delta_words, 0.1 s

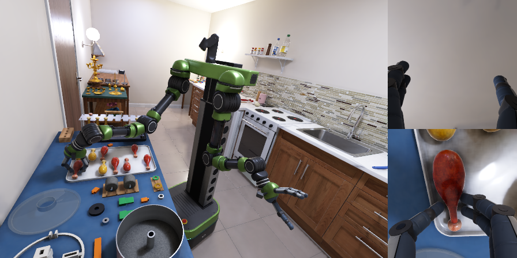R -513 622 736, -12 99 7, 93 8 35, 24, tips 0 -21 146, 12 20 146, -12 20 146. L 465 485 489, 47 -8 -88, 4 100 -7, 126, tips 0 75 145, 12 -74 147, -12 -74 147. Base. Camera 652, 6 39 92, 99 -15 0

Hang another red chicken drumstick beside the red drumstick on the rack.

R down 3 open 1t500499500i500501501m500500500 L right 0 tipaway 0 B500500500
